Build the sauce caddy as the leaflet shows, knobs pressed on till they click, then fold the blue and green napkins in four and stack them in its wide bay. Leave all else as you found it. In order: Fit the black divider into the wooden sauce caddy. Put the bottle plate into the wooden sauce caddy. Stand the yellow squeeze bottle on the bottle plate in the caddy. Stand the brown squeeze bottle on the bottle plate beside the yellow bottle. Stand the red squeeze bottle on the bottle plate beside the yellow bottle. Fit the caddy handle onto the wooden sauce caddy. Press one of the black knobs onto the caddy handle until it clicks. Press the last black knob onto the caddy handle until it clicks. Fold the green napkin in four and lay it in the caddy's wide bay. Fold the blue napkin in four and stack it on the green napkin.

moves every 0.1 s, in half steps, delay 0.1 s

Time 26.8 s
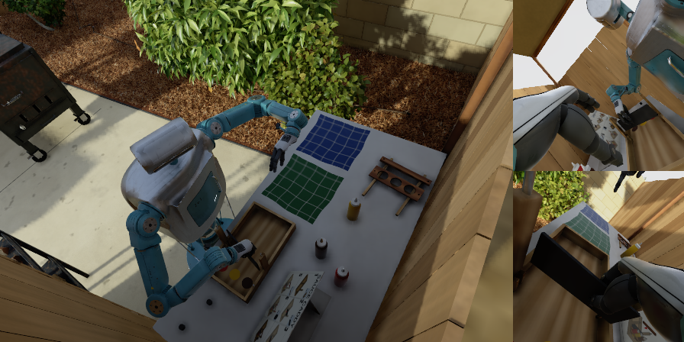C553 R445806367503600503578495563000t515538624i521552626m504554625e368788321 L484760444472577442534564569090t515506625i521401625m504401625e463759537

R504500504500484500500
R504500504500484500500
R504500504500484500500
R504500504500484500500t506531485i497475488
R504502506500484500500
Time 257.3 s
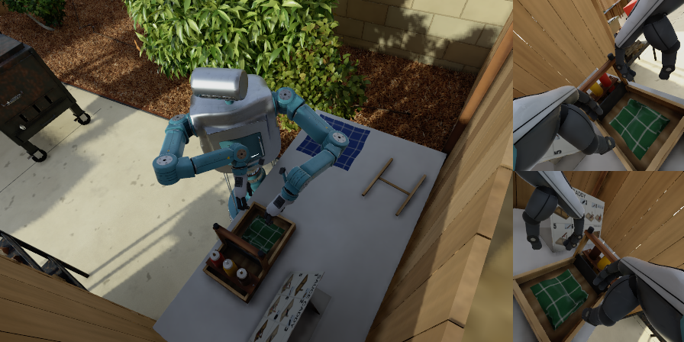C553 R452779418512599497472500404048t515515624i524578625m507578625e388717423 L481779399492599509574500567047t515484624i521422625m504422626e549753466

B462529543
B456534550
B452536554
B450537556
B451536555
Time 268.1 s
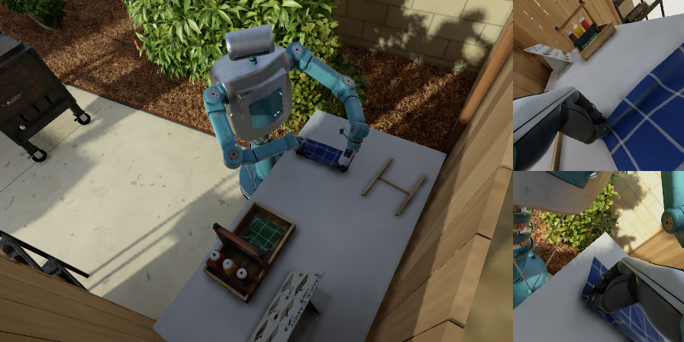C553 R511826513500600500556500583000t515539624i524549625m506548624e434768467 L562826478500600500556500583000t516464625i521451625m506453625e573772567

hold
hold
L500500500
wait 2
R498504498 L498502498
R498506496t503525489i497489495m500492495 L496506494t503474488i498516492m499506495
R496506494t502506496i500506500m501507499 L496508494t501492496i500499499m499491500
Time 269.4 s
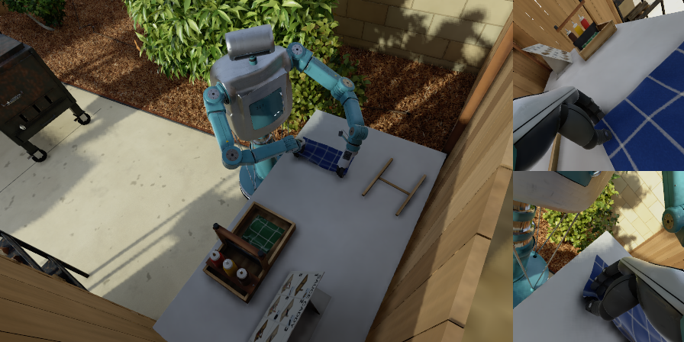C553 R509827510500600500556500583029t515525624i524569625m507569625e431768467 L560828475500600500556500583029t515475625i521431626m504431625e570772563

R485494479 L485494479
R487486481t500501500m500499500 L487486481i500500501
R493470488500500500500 L493470488
R500454496502504500500t500499500i500501500m500501500 L498454500500498500500t500501500i500499500m500499500e518476505
R516448493502522500500 L498448524500480502500e538480539
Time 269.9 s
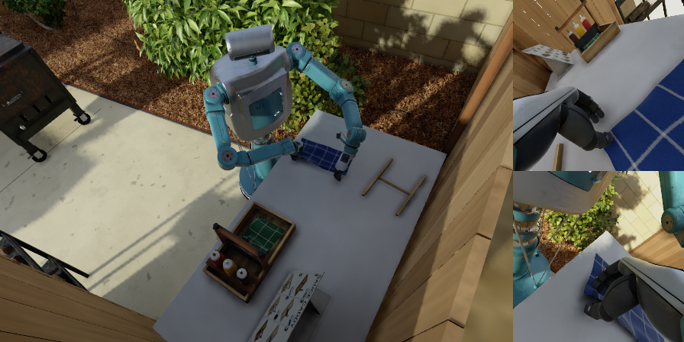C553 R506823506500600500556500583030t515524625i524570625m506569626e427765464 L557823471500600500555500583031t515476625i521430626m504430625e570769560

R531456486504542502500t500498500i500502500m500502500 L495456548500460504500t500502500i500498500m500498500
R543478485506558502500t500498500i500502500m500502500 L491478570500442506500t500502500m500498500
R551496481506568502500e510496501 L489498579500432506500t500503500i500498500m500498500
R553506479506572502500t500497500i500502500m500503500e516502505 L486508585499428508500t500503500i500498500m500497500
R556508478506572500500m500502500 L484508585499428510500m500498500
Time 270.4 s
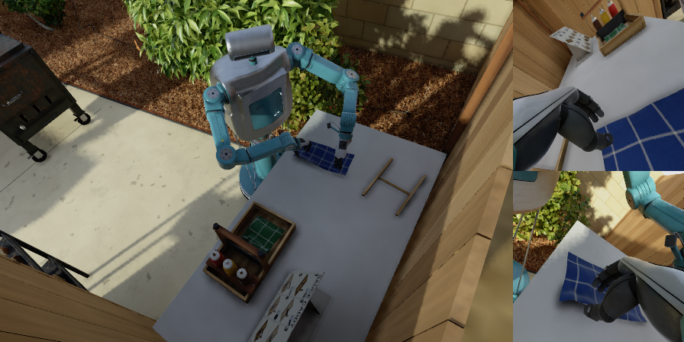C553 R516816502499600504587499549036t515522625i524572625m506572626e429762464 L556816486497600499514502599036t515479625i521428625m504428625e580770583

R553510479506572500500t501496500i500503500m500503500 L487506583499428510500t500503500i500497500m500497500
R553510479506572500500t501498500i500502500m500501500 L487506581499426508500
R553508479506572500500t500497500i500504500m500503500 L489506581500428506500t500503500i500497500m500497500
R551508481506568500500i500502500m500502500 L489506579500432506500
R543506483504558500500t500497500i500503500m500503500 L492506566500442506500t500503500i500497500m500498500
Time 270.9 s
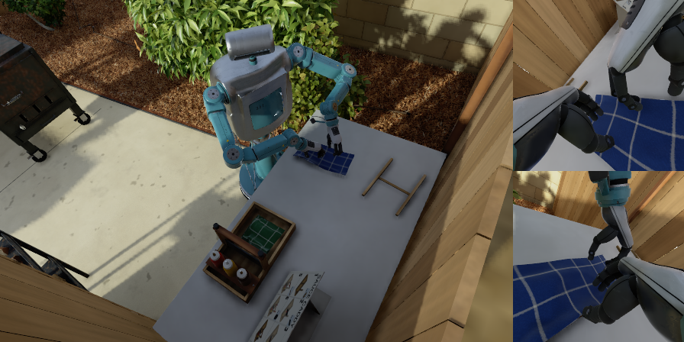C553 R530818496503599510599499486044t515518625i524576625m506576626e437770469 L552818508492599493450502587044t515482625i521424625m504423625e579777599

R531506488502542502500 L493506548502456504500i500498500
R516504493500524500500 L496504524502476502500
L497502508
hold
hold
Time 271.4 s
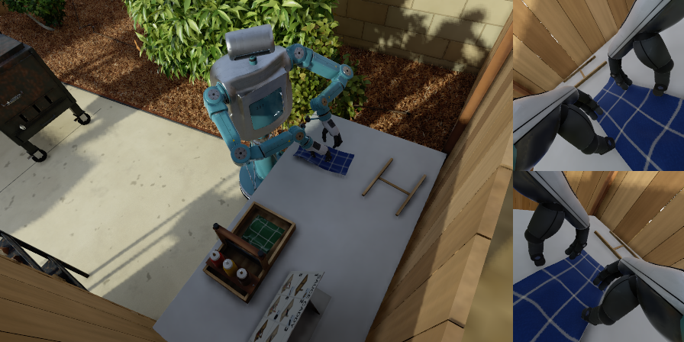C553 R536819494505599511592500461048t515515625i524578625m506578626e442772473 L551819517492599491429501571048t514485625i521422625m504422625e577780601

hold
R496522498500492502500 L488520495500496500500
R492540493500484502500e488504495 L478540493500494500500
R492542493500486500500e488506495 L480542493502494500500
R496530496500492498500 L488534495
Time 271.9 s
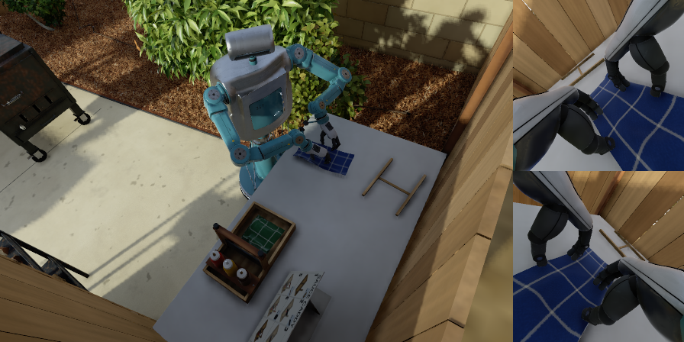C553 R534825493504599511595500468048t515515625i524578625m506578626e440773472 L548825516492599491427500568048t514485625i521422625m504422625e574784598

R498524500 L494526498500498500500
R498520500500498500500 L498522500
R500512500 L500512500
Lt501500500
R500510500 Lm500499501
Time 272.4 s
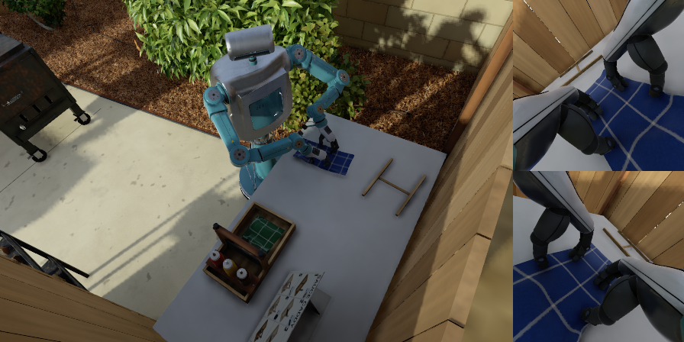C553 R534828493504599511595499470048t515515625i524578625m506578625e440774473 L547828515492599491426501568048t515485624i521422625m504423625e572786598

Rt500504500i500497500m500498500 Lt501496500i500503500m500502501
Rt500506500i500495500m500495500 Lt501495500i500505500m500504501
Ri500495500 Li500505500
Rt499505500i500495500 Lt500495500i500505500m500504500
Rt499505500i500495500m500496501 Lt500495500i500505500m500504500
Rt500505500i500495500m500496501 Li500505500m500504500
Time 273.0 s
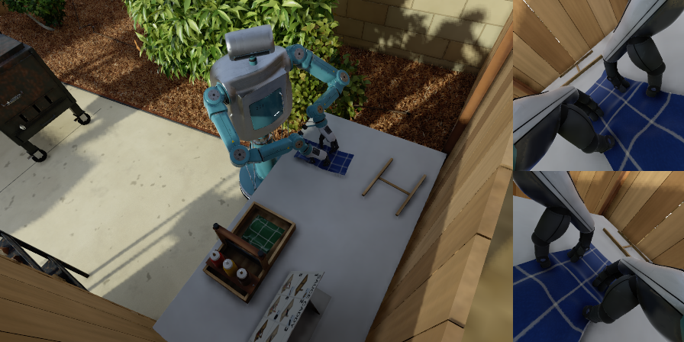C553 R534828493504599511595499470038t515520625i524572625m506573625e440775473 L547828515492599491426501568039t515481625i521428625m504427625e572786598

R498508500t500505500i500495500m500496501 Lt500495500i500505500m500504501
Rt500505500i500495500m500496501 Lt500495500i500505500m500504501
Rt500506500i500495500m500495500 Lt500495500i500505500m500504501
Rt500506500i500495500m500495500 Lt500494500i500505500m500504500
Rt500506500i500495500m500495500 Lt500494500i500505500m500505500
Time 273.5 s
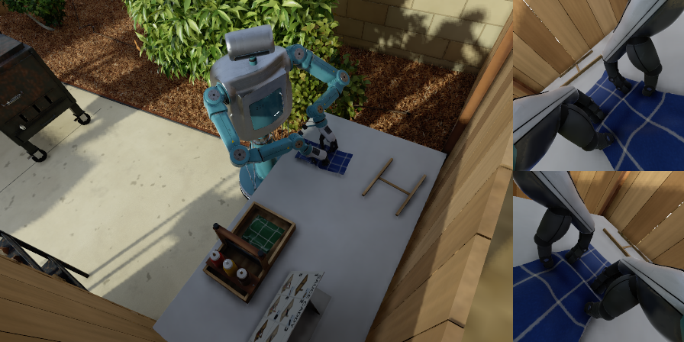C553 R534828493505599511595499470024t515527625i524564626m507567625e440775473 L547828515492599491426501568027t515477625i521436625m504432625e572786598

Rt500506500i500494500m500496501 Lt500494500i500505500
Rt500506500i500494500m500496501 Lt500494500i500505500m500504501
Rt500506499i500494499m500495500 Lt500493500i500505500m500504501
Rt500507499i500494500m500495500 Lt500493499i500506500m500505500
Ri500495500m500495500 Lt500493499i500506500m500505500
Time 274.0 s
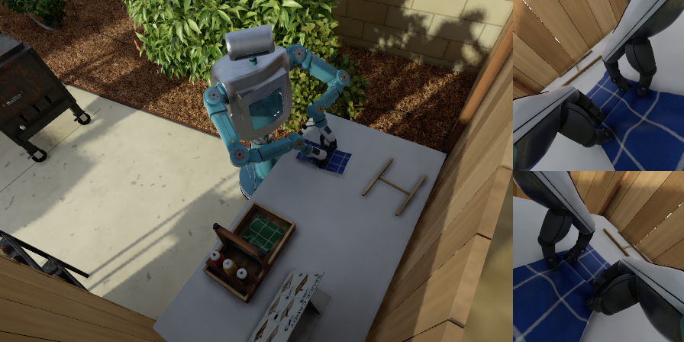C553 R535828493505599511595499470008t516536625i524555625m507561625e440775473 L547828515492599490426501568013t515469625i521444626m504438625e572786598

Rt500504500i500495500m499495500 Lt500493499i500506499m500505500
Rt499504500i500493499m499501500 Li500506499m500499500
Rt499506500 Lt499495500i500505499
Ri499496499m500499500 Lt500494498m500502499
Rt501515495i497493497m500492498 Lt501482494i498512495m500507498
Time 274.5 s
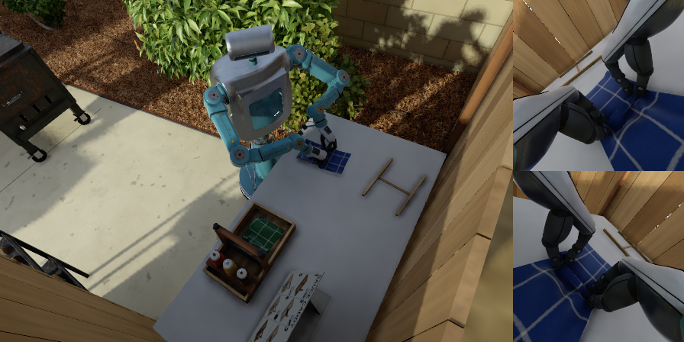C553 R534828494505599511595499470002t515538626i525551626m506560625e440775473 L547828515492599490426501568005t516464625i522449626m505440625e572786598

Rt502526488i495486494m499486495 Lt503472487i497520490m500512496
Rt504534482i493481491m499484492 Lt503468485i497522489m500511496
hold
R498506498i492483492 L502508502i497523489
R500498498 L500498500t503469485i497524488
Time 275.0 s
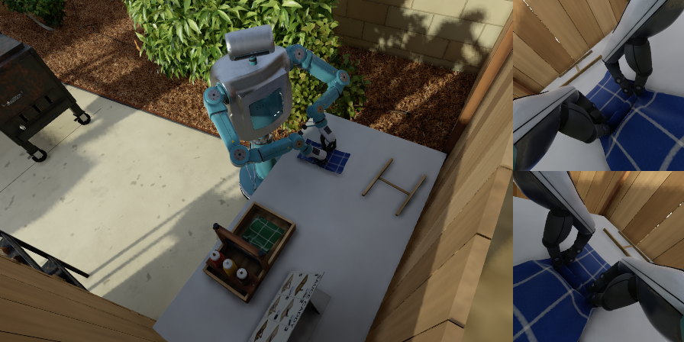C553 R534828494504599512595499470000t516542624i526551626m508555624e440775473 L547828515492599490426501568000t516461624i522448626m504446623e572786598

R500486500i492482492 L498484498m501507497
R502470500 L500470498t503469485i497525488m501507497
R500460502 L500460498e511484489
R500458500t504532484m497487494 L500458500t504468484
R500460500 L500460500
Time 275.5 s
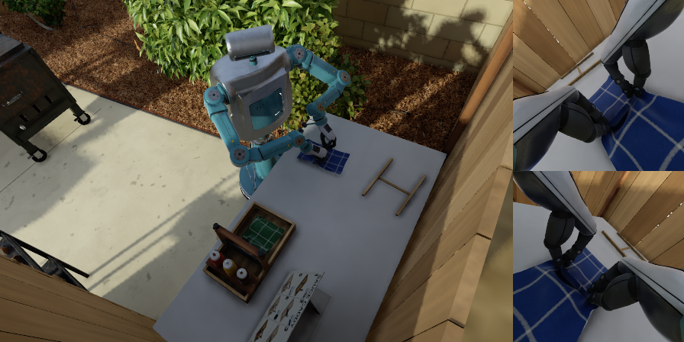C553 R534822494504599511595500470000t516542624i526550626m508554624e440771471 L546822515492599491426500568000t516461624i521449626m505450623e574783596

R500470500i492482492 L500470500
R500480498m497487493 L500480500
Rt504533483
R500498500i493481491 L500498500
hold
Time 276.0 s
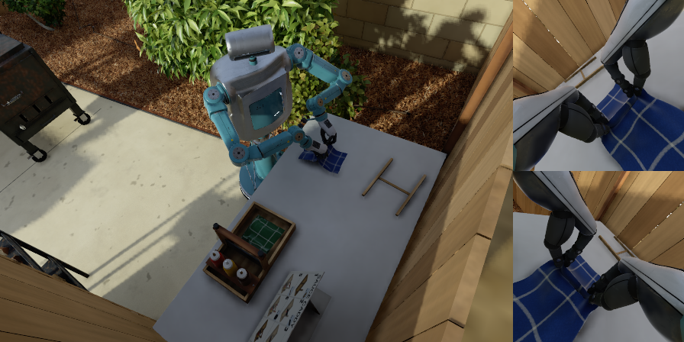C553 R535816494504599511595500470000t515542624i525551626m508554624e441769470 L546816515492599491426500568000t516461624i521449626m505450623e575782594

hold
R498478500500504500500 L502478500500504500500
R496454500500508500500 L504454500500508500500
R494426500500512500500e507464486 L506428498500512500500
R494412502500514500500e511454485 L508412499500516500500
R494402502500516500500 L508402497500516500500
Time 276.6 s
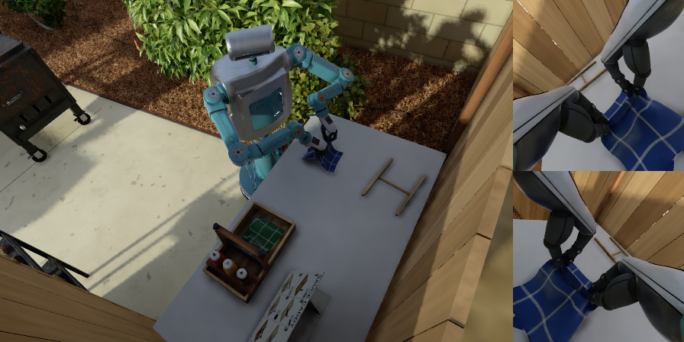C553 R534804494505599511593499463000t515542624i525551626m508554624e442763468 L547804514491599491431500572000t516461624i521449626m505450623e578777592

R494404504500516502500 L506404496500516500500e524450475
R494420504500514502500 L504420496502514500500
R496442504500510502500 L504442498502510500500
R498470500 L502470500
R500490498500502500500 L502490500500502500500
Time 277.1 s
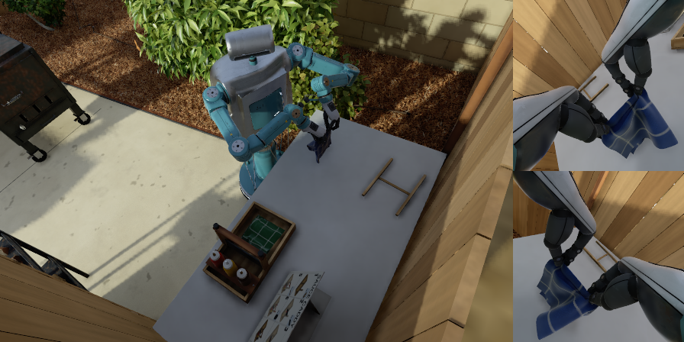C553 R533784495506599510588500453000t515542624i525551626m508554624e446754467 L548784514490599493440500580000t516461624i521449626m505450623e582768587

hold
hold
hold
hold
hold
